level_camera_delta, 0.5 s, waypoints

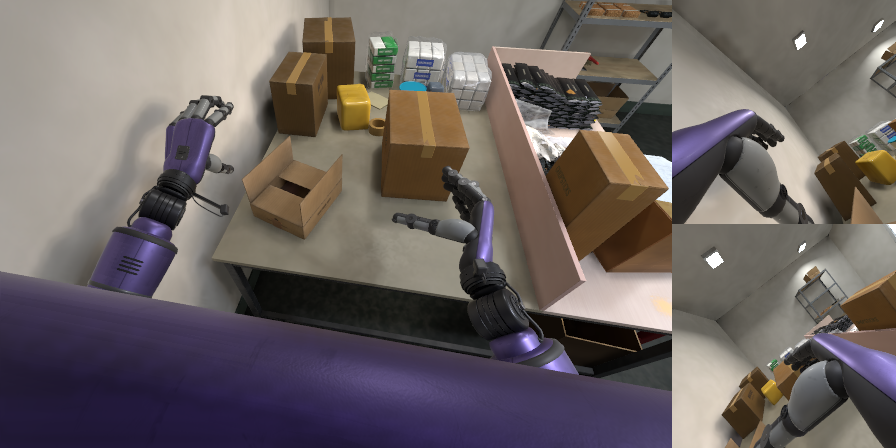R 241 572 550, -63 15 76, 74 -18 65, 168, tips 26 -18 216, 37 182 218, 7 183 219, -22 184 213, -49 181 180. L -356 570 808, 13 50 85, -8 86 -50, 168, tips 26 18 216, 37 -180 219, 7 -183 220, -22 -184 213, -49 -180 180. Camera 992, 0 78 62, 100 0 0

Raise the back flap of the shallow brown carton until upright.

done
